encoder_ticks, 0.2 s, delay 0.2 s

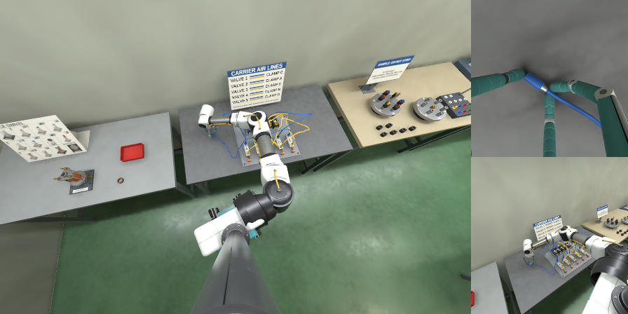R joints 77 26 -104 73 82 -64 -158, 678 -153 14, 6 3 -100, -88 -46 -7, 28, tips 0 -47 200, 7 3 200, -6 4 201. Torso joints 502. Base. Head -28 69. Camera 26 -32 1141, 32 -16 -93, -46 -89 0
2926,2343,860,2874,2986,1319,253,28,0,-47,200,7,3,200,-6,4,201,502,0,0,2048,1734,2830

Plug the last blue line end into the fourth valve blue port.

2925,2343,859,2873,2986,1320,253,25,0,-46,199,5,3,199,-4,3,199,501,0,0,2048,1734,2830
